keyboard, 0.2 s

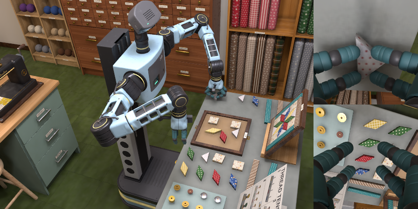R 4 987 945, 0 100 0, 12 0 99, 30, tips 19 -23 131, 19 23 131, -19 23 131, -19 -23 131. L 232 1240 1496, 0 100 0, -95 0 31, 10, tips 19 13 109, 19 -14 109, -19 -13 109, -19 13 109. Base. Camera 1250, -6 64 76, 100 10 0

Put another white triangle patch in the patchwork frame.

L> d2 r22 s14 q6 x10
